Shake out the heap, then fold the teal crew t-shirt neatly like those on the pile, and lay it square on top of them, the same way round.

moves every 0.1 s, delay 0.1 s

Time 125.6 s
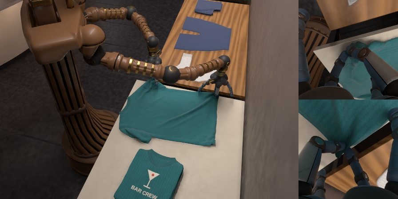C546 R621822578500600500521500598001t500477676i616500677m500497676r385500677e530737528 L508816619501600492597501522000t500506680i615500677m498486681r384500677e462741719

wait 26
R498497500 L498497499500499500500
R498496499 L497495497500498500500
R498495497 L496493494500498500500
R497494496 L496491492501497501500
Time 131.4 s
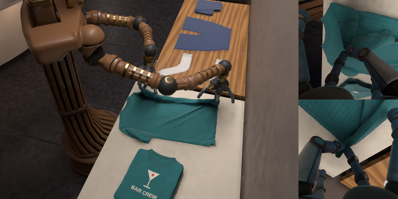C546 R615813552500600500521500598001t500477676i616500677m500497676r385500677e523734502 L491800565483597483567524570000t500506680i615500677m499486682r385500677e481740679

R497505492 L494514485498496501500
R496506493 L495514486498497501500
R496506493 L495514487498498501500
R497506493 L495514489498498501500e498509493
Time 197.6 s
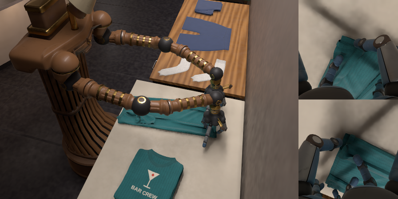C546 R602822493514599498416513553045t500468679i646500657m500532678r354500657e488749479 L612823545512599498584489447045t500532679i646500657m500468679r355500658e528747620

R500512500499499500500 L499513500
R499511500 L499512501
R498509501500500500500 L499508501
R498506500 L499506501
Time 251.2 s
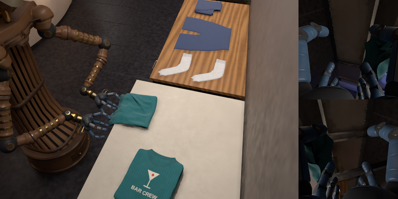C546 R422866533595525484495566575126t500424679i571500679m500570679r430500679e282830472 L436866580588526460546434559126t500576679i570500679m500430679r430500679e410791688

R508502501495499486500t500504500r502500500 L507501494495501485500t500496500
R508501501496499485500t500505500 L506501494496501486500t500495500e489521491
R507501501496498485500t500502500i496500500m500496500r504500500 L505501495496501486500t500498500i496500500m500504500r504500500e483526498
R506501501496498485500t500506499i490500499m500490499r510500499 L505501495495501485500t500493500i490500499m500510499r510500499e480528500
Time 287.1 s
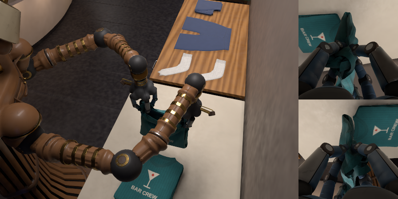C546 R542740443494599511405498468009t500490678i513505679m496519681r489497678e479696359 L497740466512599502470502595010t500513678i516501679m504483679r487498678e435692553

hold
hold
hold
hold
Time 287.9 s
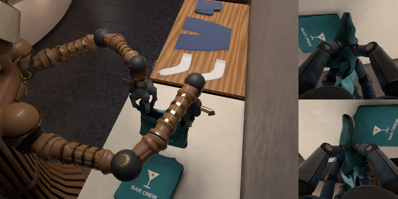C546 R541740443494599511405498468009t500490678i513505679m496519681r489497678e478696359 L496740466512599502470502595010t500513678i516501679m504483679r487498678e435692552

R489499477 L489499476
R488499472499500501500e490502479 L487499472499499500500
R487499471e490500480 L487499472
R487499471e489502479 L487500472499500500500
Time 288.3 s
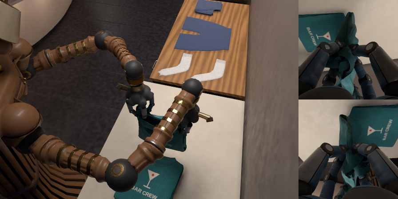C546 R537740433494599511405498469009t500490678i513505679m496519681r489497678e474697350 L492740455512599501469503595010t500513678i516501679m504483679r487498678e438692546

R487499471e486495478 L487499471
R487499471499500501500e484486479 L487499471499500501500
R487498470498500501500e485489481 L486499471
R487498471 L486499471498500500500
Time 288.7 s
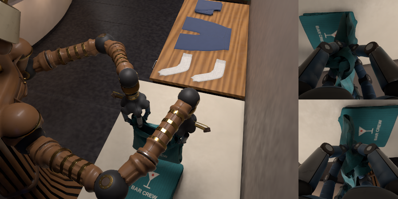C546 R532740419493599510405497469009t500490678i513505679m496519681r489497678e467694338 L487740442512599501469503595010t500513678i516501679m504483679r487498678e440691536

R487499471 L487500472498500500500
R487500471499500501500 L487500472e503500478
R487500471498500501500 L487500471498500501500e503499476
R487499471 L487500471
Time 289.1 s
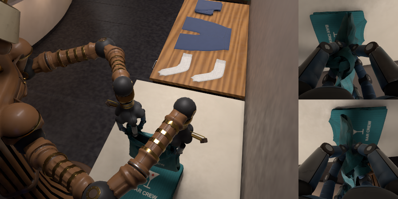C546 R527740406493599509405496469009t500490678i513505679m496519681r489497678e459694328 L482741429511599499470504595010t500513678i516501679m504483679r487498678e442691527

R487499472499500501500e486501485 L487500472
R488500472498500501500e486500486 L487500472498500500500
R488500471498499501500e483491486 L486500472
R487500472e480484486 L487500473498500501500
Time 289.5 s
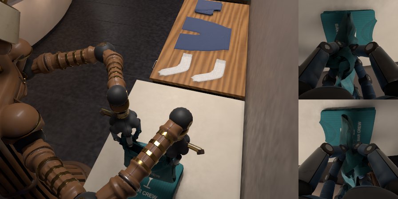C546 R522741393492599506405495469009t500490678i513505679m496519681r489497678e452694320 L477741415510599497469506595010t500513678i516500679m504483679r487498678e442691516

R487499472498500501500e481489487 L487500472
R488501472e485500488 L487501472498500500500
R488503471498500501500e486504488 L487503472498500500500
R488505471498500501500e485504488 L488506472498500501500
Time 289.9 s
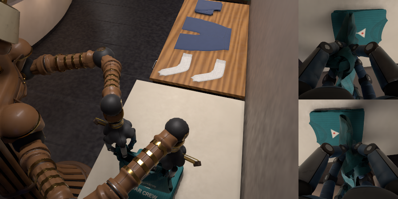C546 R517742380491599505405493469009t500490678i513505679m496519681r489497678e442690313 L471742402509599495469507595010t500513678i516500679m504483679r487498678e442692506

R488507473498500501500e486505489 L487507473498500501500
R488508473498500501500e486507489 L487508473497500501500
R488508473498500501500e486505490 L487509473
R488509475498500501500 L488510475497500500500
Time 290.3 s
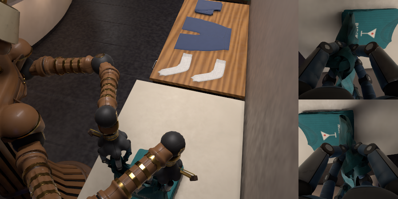C546 R512745366490599502405491469009t500490678i513505679m496519681r489497678e434691307 L466745389507599493469509595010t500513678i516500679m504483679r487498678e442694495

R489508477498500501500 L489509478497500500500
R492506483498500501500 L491507484
R494504490498500501500 L494504490499500501500
R497501496 L496501496
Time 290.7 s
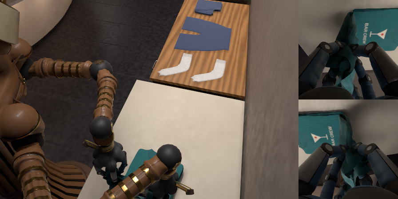C546 R507749356488599500405489469009t500490678i513505679m496519681r489497678e427694303 L462750379507599490469511594010t500513678i516500679m504483679r487498678e441697488

L498499500499500500500
hold
hold
hold
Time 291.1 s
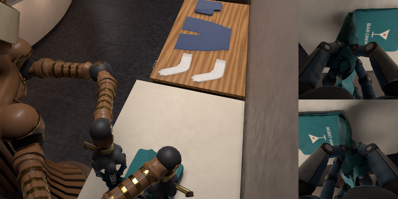C546 R507750355488599499406488470009t500490678i513505679m496519681r489497678e427694302 L462750377506599490469512594010t500513678i516500679m504483679r487498678e441698487

hold
hold
hold
hold
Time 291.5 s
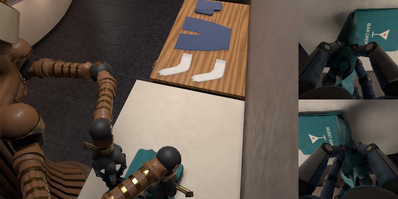C546 R507750355488599499406488470009t500490678i513505679m496519681r489497678e427694302 L462750377506599490469512594010t500513678i516500679m504483679r487498678e441698487

hold
hold
hold
hold
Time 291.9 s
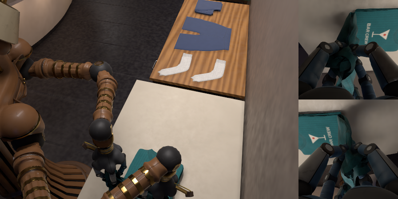C546 R507750355488599499406488470009t500490678i513505679m496519681r489497678e427694302 L462750377506599490469512594010t500513678i516500679m504483679r487498678e441698487

hold
R498502501 L499502502
R499506502500501500500 L500506504499501500500
R501511504499502500500e507504503 L501511507499502500500
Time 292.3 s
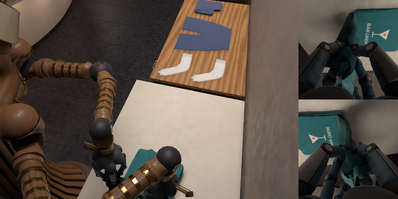C546 R507750355488599499406488470009t500490678i513505679m496519681r489497678e427694302 L462751378506599490469512594010t500513678i516500679m504483679r487498678e441698487

R502514506498502501500e509504504 L503514510499502501500
R502515509498501501500e511506505 L504515511498501501500
R503514511497501501500 L504515512497501501500e504512515
R504512513496501502500 L504513514496500502500e504512519
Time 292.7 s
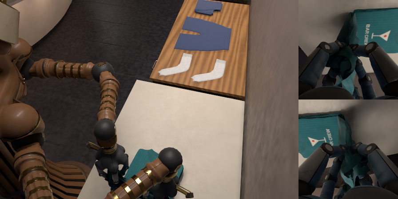C546 R508757357486599497405486472009t500490678i513505679m496519681r489497678e430696304 L464757381505599487472513595010t500513678i516500679m504483679r487498678e442703492

R506510516496500502500 L505510516495500503500r536502473
R507510518495499502500 L506509518494500503500
R507508520494499503500e527490521 L507508519494499503500
R507508520493499503500e527480525 L507509519494499504500
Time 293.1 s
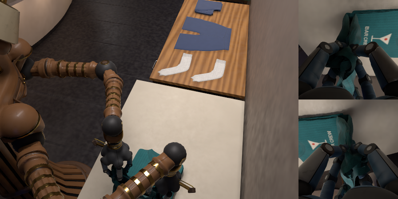C546 R511763363483598491405481474009t500491678i513505679m496519681r489497678e439696309 L467763387502598480472519594010t500513678i516500679m504483679r488498678e444708503

R507508519493499503500e527487525 L506510518493499504500
R507509519494499503500e526499523 L506511518494499503500
R507511518494499503500 L506511517494499503500
R506512517494499502500 L505512516494499503500
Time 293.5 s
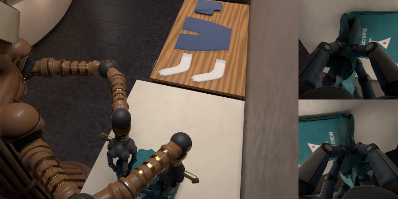C546 R515767372478596481407473475009t500491678i513505679m496519681r489497678e450691319 L470767395497596471469526591010t500513678i516500680m504483679r488498678e445716515

R506511517494499502500 L505511516494499503500
R506511517494499502500e523497527 L505512516494499503500
R506512517494499502500e522490530 L505513516494499503500
R506512517495499502500e522498529 L505513516494500503500
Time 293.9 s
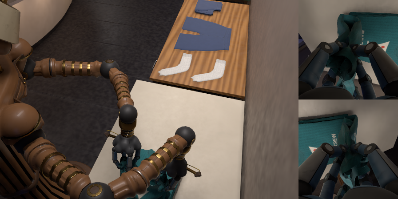C546 R518773379474592472409467476009t500491678i513505679m496519681r489497678e460691329 L473773402493592463466533588010t500513678i516500680m504483679r488498678e444725525

R506512517495499503500e522507528 L505513516494500503500
R506513516495499503500 L505513515495499503500
R506513516495499502500 L505513515495499503500e494517515
R505513516494499502500e519505531 L505513515494499503500e493517516
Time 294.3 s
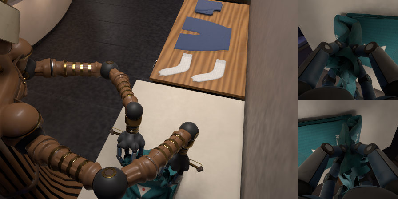C546 R522779386470588464411461478009t500491678i513505679m496519681r489497678e469692341 L476779408489589455464539585010t500513678i516500680m504483679r488498678e441734534

R505513517494499502500e518498535 L505513516494499502500
R505512517495499502500e518504534 L504513515495499502500
R505513516495498502500 L504514515495499503500
R506514515495498501500 L504514514495499503500
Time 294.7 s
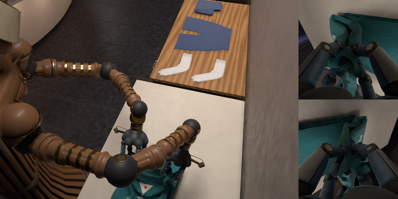C546 R524785393467584457413455481009t500491678i513505679m496519681r489497678e476693354 L479785414487584447461544581010t500513678i516500680m504483679r488498678e438741541

R506514515495499501500 L504515514495499502500
R505513515495499502500 L505514515495499502500
R504515515495499502500 L505515515495500502500
R505515515495499502500 L504515514495500502500
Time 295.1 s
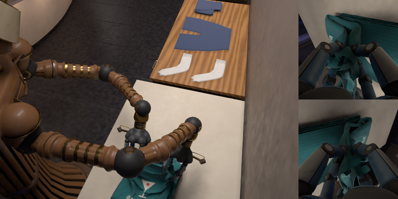C546 R527792399465579450414451483009t500491678i513505679m496519681r489497678e482700366 L482792420484579441458549577010t500513678i516500680m504483679r488498678e433750547

R505515515495499502500e510518534 L504515513495499502500
R504515514495499501500 L504515513495499502500
R504514513495499501500 L504515513496500502500
R504514512496500501500 L503515512496500502500e494511502
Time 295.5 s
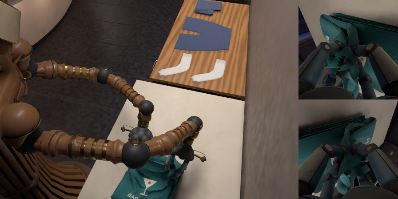C546 R530799405463574444416447486009t500491678i513505679m496519681r489497678e486707378 L484799426482574435456553572010t500513678i516500680m504483679r488498678e428759550

R503513511497500501500 L503514511496499502500
R502509508497499501500 L503510508
R501506506 L501506505498500500500
R500502503
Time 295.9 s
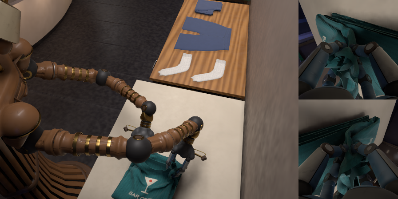C546 R532805410461570440418444489009t500491678i513505679m496519681r489497678e487714388 L486805430480570431454556569010t500513678i516500680m504483679r488498678e425763552

L498499501500500500500
hold
hold
R499499501499500500500 L499499501
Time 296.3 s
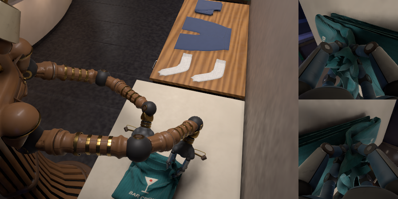C546 R532806410461570439418444489009t500491678i513505679m496519681r489497678e487715389 L486806431480569431454556569010t500513678i516500680m504483679r488498678e425764552

hold
R499500502 L499500502
R500501503 L499502503
R500503505 L500504505
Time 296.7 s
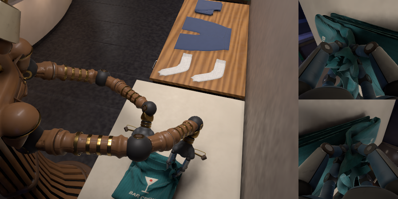C546 R533806411461569439418444489009t500491678i513505679m496519681r489497678e487715390 L487806431480569431454556569010t500513678i516500680m504483679r488498678e425764552

R501505506 L501505506499500501500
R501506507 L502506507
R501506507499500500500 L502507508
R501506507 L501507507
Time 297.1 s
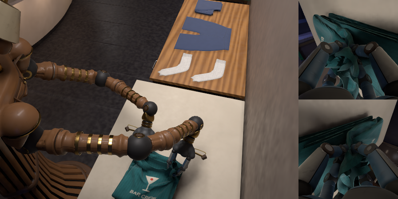C546 R534809413461569439418444489009t500491678i513505679m496519681r489497678e488718393 L488809433480569430454556569010t500513678i516500680m504483679r488498678e424766552

R501505506 L501506507499500500500
R501504504 L501504506
R500502503500500500500 L500502504
R499500502
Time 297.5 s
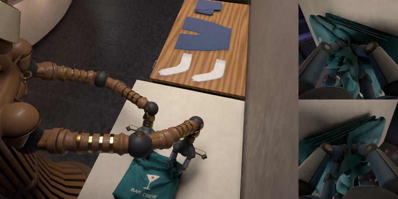C546 R535812415461568438418444490009t500491678i513505679m496519681r489497678e488721397 L489812436479568429454557568010t500513678i516500680m504483679r488498678e423767553

R499499501
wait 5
Rt500520486i467495476m504463474r531503477 Lt500479486i465500475m496533476r531502477
Rt500506494i484495488m504480486r513503489 Lt500493493i482500487m496517488r514502489
Rt500487501i505495498m504500496r492503499 Lt500509499i503500496m496497497r492502498
Rt500484501i513495500m503508498r485503501 Lt500515501i511500499m496490500r485502501
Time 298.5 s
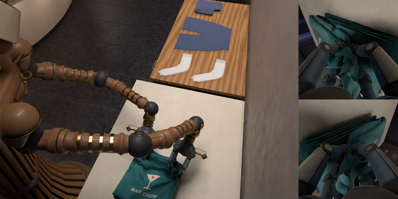C546 R535812416461568438418444490010t500490678i514505679m497519681r488497678e488722398 L489812436479568429454557568011t500513678i517500680m504483679r488498678e423768553

Rt500483502i514496501m503509499r484505502 Lt500515502i513499500m496488501r484502502
Ri513498501m502508500r486505502 Lt500511502i512499502m498489502r487501502
Ri505500500r493502501 Lt500508502i505500501m499495501r495500501
Rt500494502i500500501m500501501r499500501 Lt500506502i500500501m501500500r500499500
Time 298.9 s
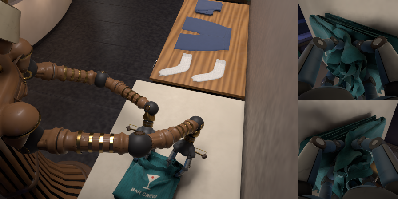C546 R535812416461568438418444490032t500475678i527499679m500527678r473500678e488722398 L489812436479568429454557568035t500526677i528500678m499472679r471500679e423767553

Rt500500501i496501499m500497499r504499499 Lt500501501i496500499m501505498r505500498
Rt500505498i490501496m500491496r510499496 Lt500495498i490500495m501511495r511500495
Rt500509496i486500493m500486493r515500493 Lt500490496i485500492m500516492r516500492
Rr512500494 L499500500
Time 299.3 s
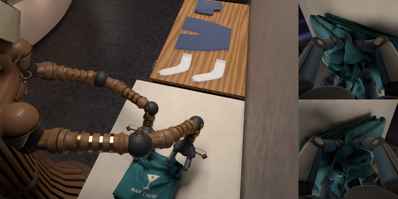C546 R535812416461568438418444490032t500475678i525500678m500526677r474500678e488722398 L489812436479568430454557568033t500527677i526500678m500474677r474500677e423767553

Rt500501500i499500500m500498500r502500499 Lt500498499i498500499m500503499r503500499
Rt500496502i506500503m499504502r496500502 Lt500504502i505500503m500497502r497500502
Lt500505503i506500504m500496503r496500503
Lm500496502r497500502
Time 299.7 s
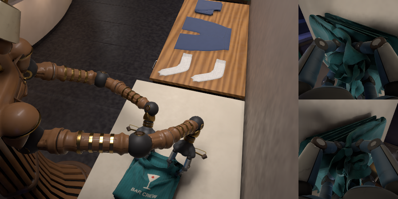C546 R535812416461568438418444490023t500479676i519500675m501521676r480500675e488722398 L489812436479568430454557568022t500522675i520500674m500480675r480500675e423768553

Rt500500501i501500501m500501501 Lm500498501
Lt500501501
Lm500501500
Lm500500501
Rt500499500i501500500r499500501 Li501500501m500499501r499500501
Ri501500501m500501501 Lt500502501i502500501r498500501
Rt500499501i502500501r498500501
Rt500499501m500501501
Lm500499500
Rr499500501
Rm500501500 Li501500500
Lt500502501
hold
R499499501t500498501i502500501m500501501r499500500 L499499502t500503502i501500501m500498501r498500501
R500499503t500494501i506500501m500505501r495500500 L500499504t500506502i504500501m500495501r495500501
